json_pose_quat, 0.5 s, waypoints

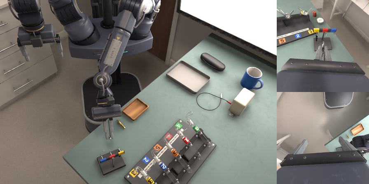R 439 -294 334, 0 0 -100, 0 100 0, 110. L 689 -96 99, 76 -2 -65, 4 -100 9, 7. Camera 1178 -123 966, -61 17 -77, 21 98 4
{"right": {"position": [0.439, -0.294, 0.334], "rotation": [0.001, 0.000, -1.000, -0.001], "gripper": 0.110}, "left": {"position": [0.689, -0.096, 0.099], "rotation": [0.031, 0.907, 0.038, 0.419], "gripper": 0.007}}

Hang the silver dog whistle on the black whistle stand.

{"right": {"rotation": [0.001, 0.000, -1.000, 0.000]}, "left": {"position": [0.710, -0.109, 0.097], "rotation": [0.096, 0.831, -0.017, 0.547], "gripper": 0.000}}
